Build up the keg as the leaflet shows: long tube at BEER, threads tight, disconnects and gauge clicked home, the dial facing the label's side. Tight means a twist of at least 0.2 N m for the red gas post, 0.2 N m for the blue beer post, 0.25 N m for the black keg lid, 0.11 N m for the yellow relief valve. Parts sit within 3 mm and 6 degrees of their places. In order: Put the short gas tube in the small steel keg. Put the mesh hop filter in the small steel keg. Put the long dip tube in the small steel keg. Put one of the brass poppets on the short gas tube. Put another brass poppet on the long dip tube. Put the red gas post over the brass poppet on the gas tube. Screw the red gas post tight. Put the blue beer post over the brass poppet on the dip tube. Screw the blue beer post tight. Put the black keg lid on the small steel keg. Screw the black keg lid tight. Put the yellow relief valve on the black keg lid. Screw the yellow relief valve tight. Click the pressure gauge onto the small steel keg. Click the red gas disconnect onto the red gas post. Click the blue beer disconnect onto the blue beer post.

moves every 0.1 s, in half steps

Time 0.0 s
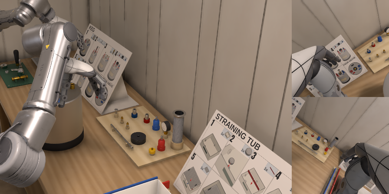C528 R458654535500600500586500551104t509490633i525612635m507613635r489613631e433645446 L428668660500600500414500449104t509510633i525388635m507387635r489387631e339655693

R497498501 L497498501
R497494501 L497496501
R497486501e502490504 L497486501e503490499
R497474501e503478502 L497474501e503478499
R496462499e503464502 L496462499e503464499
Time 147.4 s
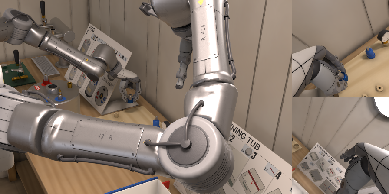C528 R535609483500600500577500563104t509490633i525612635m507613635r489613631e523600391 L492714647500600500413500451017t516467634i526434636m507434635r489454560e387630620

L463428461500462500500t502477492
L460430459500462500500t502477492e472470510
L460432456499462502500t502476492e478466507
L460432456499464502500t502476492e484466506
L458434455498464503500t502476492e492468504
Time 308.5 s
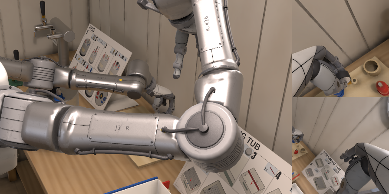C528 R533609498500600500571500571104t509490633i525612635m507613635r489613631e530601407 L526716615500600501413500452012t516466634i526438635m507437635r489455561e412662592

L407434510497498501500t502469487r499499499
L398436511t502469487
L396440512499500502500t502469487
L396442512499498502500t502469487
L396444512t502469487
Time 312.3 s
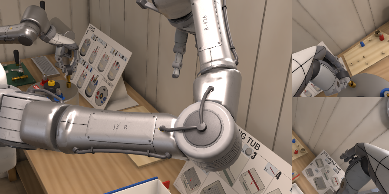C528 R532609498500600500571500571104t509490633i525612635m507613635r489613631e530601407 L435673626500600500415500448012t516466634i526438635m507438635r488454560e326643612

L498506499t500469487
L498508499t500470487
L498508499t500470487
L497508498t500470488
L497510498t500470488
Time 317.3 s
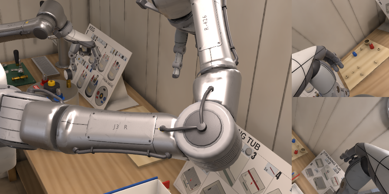C528 R532609498500600500571500571104t509490633i525612635m507613635r489613631e531601407 L450668621499600500406499465054t513485634i526415635m506414636r489457570e345644617

L592546463501530498500
L591550465499530497500
L590554466499530497500
L591556465499530497500
L590558466501530498500
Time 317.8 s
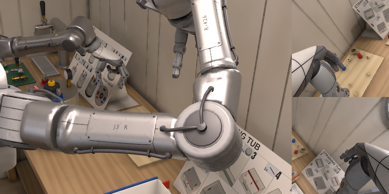C528 R532609498500600500571500571104t509490633i525612635m507613635r489613631e530601407 L478682611499600500400499495054t513484634i526414635m506414636r489457571e368652615

L587558467502530497500
L587560467501530496500
L587560467499530497500
L587560467499530497500
L584562467499530497500
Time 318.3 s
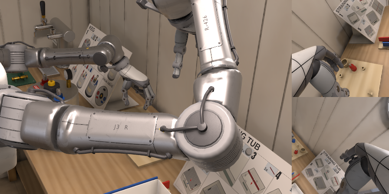C528 R532609498500600500571500571104t509490633i525612635m507613635r489613631e530601407 L502698602499600500403499522054t513484634i526414635m506414636r489457571e391656608

L583564469501530498500
L577562472501528498500
L567558475501524496500
L549550480501520496500
L533540486501514498500
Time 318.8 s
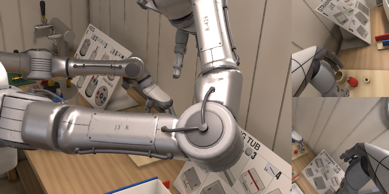C528 R533609498500600500571500571104t509490633i525612635m507613635r489613631e530601407 L521713595500600499411500545054t513484634i526414635m506414636r489457571e413657595

L516530494501508498500
L504520498501504498500
L497514501501502498500
hold
hold
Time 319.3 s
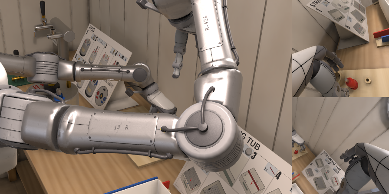C528 R532609498500600500571500571104t509490633i525612635m507613635r489613631e530601407 L524719594500600500413500549054t513484634i526414635m506414636r489457571e418657591

hold
hold
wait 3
L496538499t501496500i500504500m500504500
L496574499t501493500i500507500m500507500
L496570499t502490500i500510500m500510500
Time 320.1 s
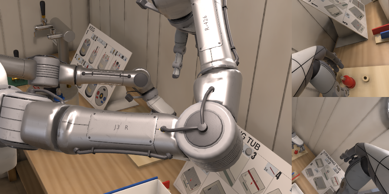C528 R532609498500600500571500571104t509490633i525612635m507613635r489613631e530601407 L524727594500600500413500549048t513481634i526418635m506417636r489457571e420660587

L496538499t502489500i500511500m500511500
L496516499t502490500i500511500m500511500
L496508499t502490500i500511500m500511500
Lt502490500i500511500m500511500
Lt501494500i500501499m500506499
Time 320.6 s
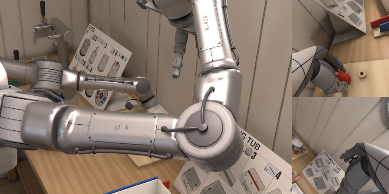C528 R532609498500600500571500571104t509490633i525612635m507613635r489613631e530601407 L524733594500600500413500549021t515469634i526432636m506432636r489457571e422661584

Lt501491497i499505498m500505497r500500499
Lt502479492i498510496m500509494r500500497
Lt503474490i497513496m500512494
Lt502480493i498510497m500509496r500500497
Lt502480493i498511496r500500497
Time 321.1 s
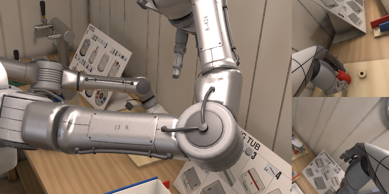C528 R532609498500600500571500571104t509490633i525612635m507613635r489613631e530601407 L524733595500600500413500549018t516467634i526433635m507434635r489457569e422661584

Lt502480493i498511496m499510496r500500497
Lt502480493r500500497
Lt502479493r500499497
Lt502478492i498512496m500510495r500499497
L494490498t502478492m500511495r500499497
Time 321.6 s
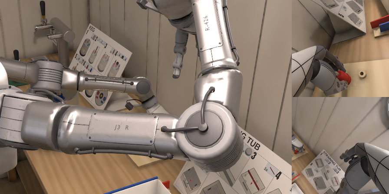C528 R532609498500600500571500571104t509490633i525612635m507613635r489613631e530601407 L524733594500600500413500549017t516467634i526433635m506434635r489456564e422661584

L494482498t502477492
L493470500500504500500t502477492r500499498
L489460502500506500500t502476491i497513496e495480518
L474444507500510500500t502476491m500512495r500498499
L458430513500514500500t502474490i497514495m499513494
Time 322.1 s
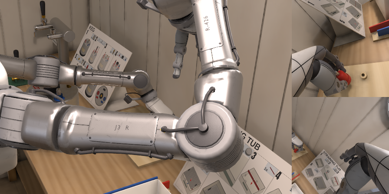C528 R533609498500600500571500571104t509490633i525612635m507613635r489613631e530601407 L522725595500600501415500553017t516467634i527433635m507434635r489454561e418659590

L440418518498516499500t503472489i497515494
L427414523497518501500t503473489
L417416526499520502500t502473489
L415416527499522502500t502473489
L415420527499522502500t502473490
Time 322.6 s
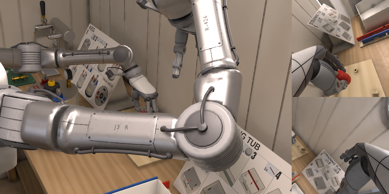C528 R532609498500600500571500571104t509490633i525612635m507613635r489613631e530601407 L504704601501600501425500566017t516466633i527433635m506434635r489453560e400653605

L412422528498520503500t502473490e441460542
L411426529496520502500t502473490e441460538
L410426531497520501500t502473489
L408428530499520502500t502473489
L406430529498520503500t502473489
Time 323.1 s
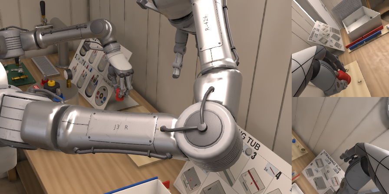C528 R532609498500600500571500571104t509490633i525612635m507613635r489613631e530601406 L481685608501600501438500578017t516466633i527433635m506434635r489453560e382644615

L407430531498522503500t502473489
L407430531499522502500t502473490
L405432530499520502500t502473490
L404434532498520503500t502473490
L402436531498520503500t502473489
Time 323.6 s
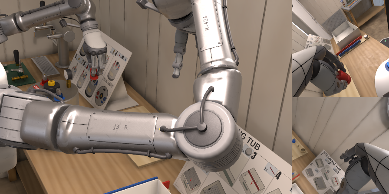C528 R532609498500600500571500571104t509490633i525612635m507613635r489613631e530601406 L460669615501600501452500587017t516466633i527433635m506434635r489453560e366635620

L401438532499520502500t502473489e448458509
L398446533499520502500t502473489e443458505
L396450534499522502500t501473489
L393462534498522503500t501473489
L393478534498520503500t501473489e438466495
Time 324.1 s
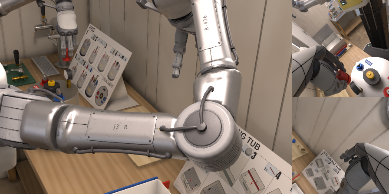C528 R532609498500600500571500571104t509490633i525612635m507613635r489613631e530601407 L434655624501600501469499595016t516466633i527433635m505434635r489453560e349625621

L396508534499520502500t501473489e438470492
L405536530499520502500t501473489e446486490
L431562521499518502500t501473489
L458574513499516502500t501473489
L481564507499512502500t501473489i496516494m501513494
